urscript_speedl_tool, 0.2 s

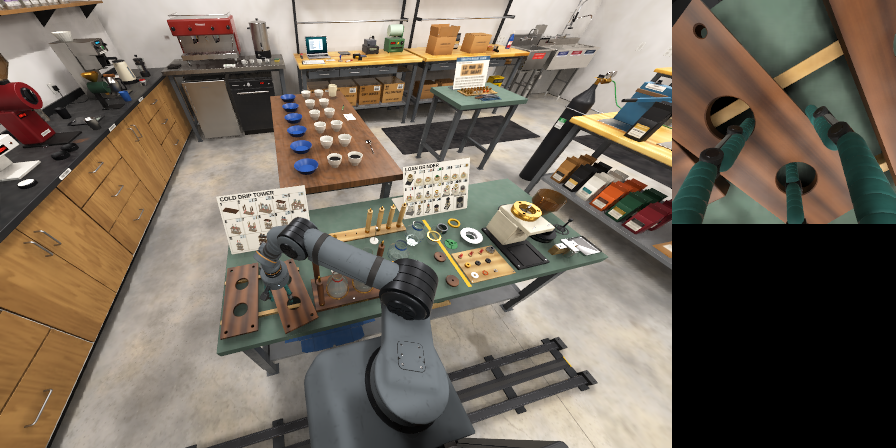R -233 925 443, 0 100 0, -90 0 -44, 77. Base. Camera 953, 0 73 68, 100 0 0

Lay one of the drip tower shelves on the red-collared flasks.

speedl(in_tool([-0.001, 0.000, -0.046, 0.00, 0.00, 0.00]), a=5)
rq_move(126)
set_base([0.000, 0.000, 0.00])
